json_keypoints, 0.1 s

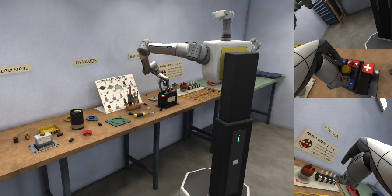R 586 -276 1092, 70 -5 -72, 71 -5 70, 18, tips 15 26 134, 16 75 135, 7 46 79, -11 43 71. L 572 205 967, -1 1 -100, 45 89 1, 18, tips 15 -27 134, 16 -75 135, 7 -48 74, -11 -43 67. Base. Camera -1278 1157 1538, 88 -37 -30, -39 -92 1
{"right": {"points": [502.2, -271.0, 1177.7, 572.1, -275.6, 1078.4, 599.5, -277.4, 1105.2], "thumb": [14.6, 26.3, 133.9], "index": [16.3, 75.2, 134.9], "middle": [6.7, 46.5, 79.4], "ring": [-11.0, 43.3, 71.0]}, "left": {"points": [573.1, 202.8, 1087.1, 580.4, 221.4, 967.3, 563.6, 187.7, 966.9], "thumb": [14.8, -27.2, 133.7], "index": [16.4, -74.7, 135.4], "middle": [7.1, -47.6, 74.2], "ring": [-10.6, -43.3, 67.1]}, "base": [0.0, 0.0, 0.000]}

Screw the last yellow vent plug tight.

{"right": {"points": [502.0, -270.9, 1177.9, 572.0, -275.5, 1078.7, 599.2, -277.3, 1105.2], "thumb": [14.7, 26.7, 134.0], "index": [16.1, 74.6, 134.8], "middle": [6.5, 46.7, 79.8], "ring": [-11.0, 43.4, 70.6]}, "left": {"points": [570.5, 204.1, 1087.2, 568.7, 224.1, 967.3, 571.7, 185.8, 967.1], "thumb": [15.0, -26.8, 133.7], "index": [16.4, -73.7, 134.9], "middle": [7.0, -47.7, 76.7], "ring": [-10.7, -43.8, 70.2]}, "base": [0.0, 0.1, 0.000]}
